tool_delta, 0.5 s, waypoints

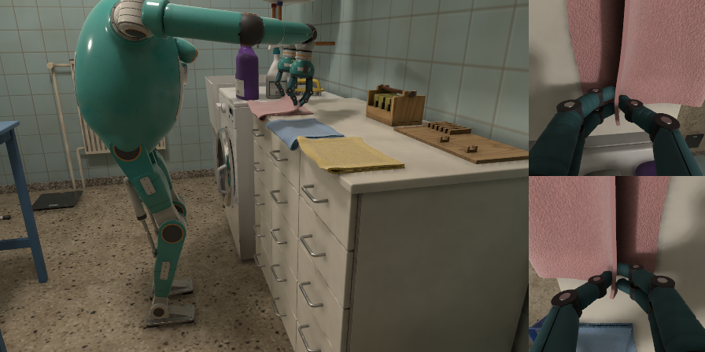R 125 224 1449, -10 99 -2, 98 10 20, 0, tips 0 -11 147, 12 5 147, -12 6 148. L 85 223 1677, -12 99 -2, -97 -12 -19, 0, tips 0 7 146, 12 -8 148, -12 -7 147. Base. Camera 1133, 0 34 94, 100 1 0

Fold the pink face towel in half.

R501530513t500516493i500488495m500487494 L501473514500500500501t500485493i500513494m500512494 B500500500
